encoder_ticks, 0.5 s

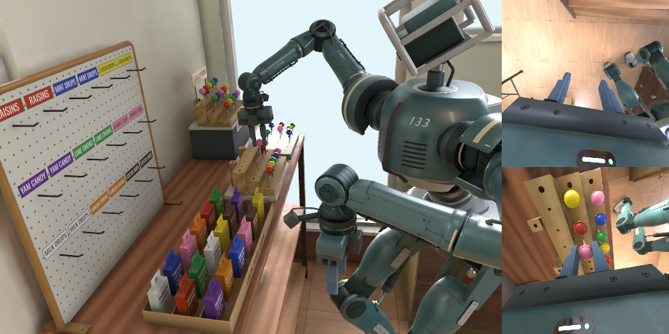R joints 4 125 -17 112 -57 71 -47, 324 -451 147, -6 4 -100, -82 57 8, 24. L joints 89 51 -80 108 -88 99 11, 436 217 124, 0 0 -100, -72 -69 0, 53. Torso joints 312. Base. Camera 775 756 686, -29 -85 -44, -93 36 -9
2093,3465,1849,3321,1396,2856,1511,24,3059,2626,1134,3282,1050,3171,2179,53,312,0,0,2048

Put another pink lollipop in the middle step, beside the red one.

2082,3459,1849,3322,1388,2846,1515,21,3059,2626,1134,3282,1050,3171,2179,53,312,0,0,2048
